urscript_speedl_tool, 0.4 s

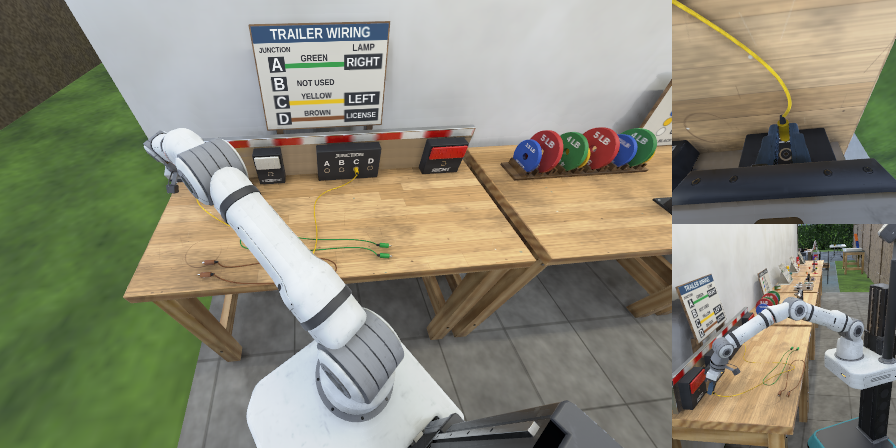R -484 598 703, -4 93 36, -100 -1 -9, 13. Base. Head -37 49. Camera 656, 0 75 66, 100 0 0

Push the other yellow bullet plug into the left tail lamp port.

speedl(in_tool([-0.004, 0.001, 0.001, 0.01, 0.12, 0.00]), a=5)
rq_move(255)
set_base([0.000, 0.000, 0.000])
set_head([0.00, 0.00])
